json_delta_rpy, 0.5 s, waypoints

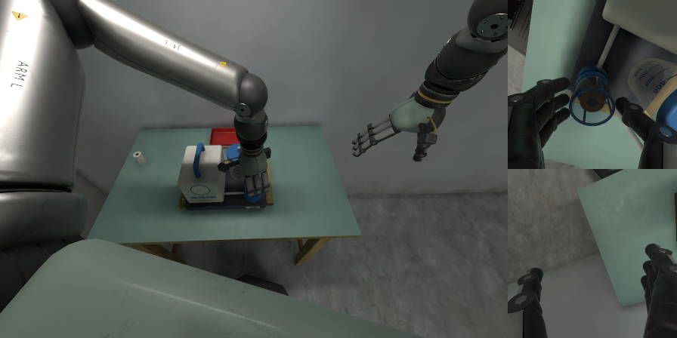R 534 -237 259, 0 0 -100, 0 100 0, 126, tips 0 -75 145, 23 74 147, 0 74 147, -23 74 147. L 446 106 116, 0 -1 -100, 83 56 -1, 59, tips 0 39 145, 23 -37 147, 0 -38 146, -23 -37 147. Base. Camera 127 18 617, 58 15 -80, 25 -97 0

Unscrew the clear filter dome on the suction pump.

{"right": {"position": {"x": 0.0, "y": -0.2, "z": 0.0}, "index": {"index_x": 0.0, "index_y": -0.1, "index_z": 0.0}, "middle": {"middle_x": 0.0, "middle_y": -0.1, "middle_z": 0.0}, "ring": {"ring_x": 0.0, "ring_y": -0.1, "ring_z": 0.0}}, "left": {"position": {"x": 0.0, "y": 0.1, "z": 0.3}, "rotation": {"roll": 0.4, "pitch": -0.4, "yaw": -63.9}, "grip": 0.46, "thumb": {"thumb_x": 0.0, "thumb_y": -0.1, "thumb_z": 0.0}, "index": {"index_x": 0.0, "index_y": 0.1, "index_z": 0.1}, "middle": {"middle_x": 0.0, "middle_y": -0.4, "middle_z": 0.0}, "ring": {"ring_x": 0.0, "ring_y": -0.5, "ring_z": -0.4}}, "base": {"forward": 0.0, "left": 0.2, "turn_left": 0.0}}
